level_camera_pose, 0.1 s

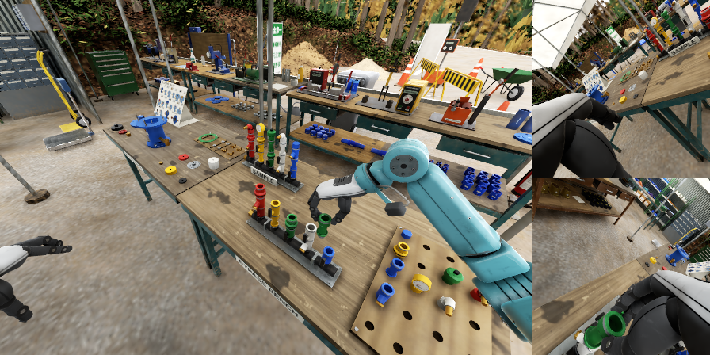R 153 389 334, 0 100 -1, -89 0 45, 24, tips 16 28 124, 24 69 126, 7 65 125. L -431 390 181, -1 97 26, 3 26 -97, 96, tips 15 12 123, 21 -106 124, 4 -106 125. Base. Head -8 38. Camera 620, 0 61 79, 100 0 0
R538597333500600499411500545024t500500500i500500500m500500500 L392598295499597526503526403096t500500500i500500500m500500500 B500500500 E500500

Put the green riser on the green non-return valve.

R530594343499600499411500545009t501511497i499491498m500498500
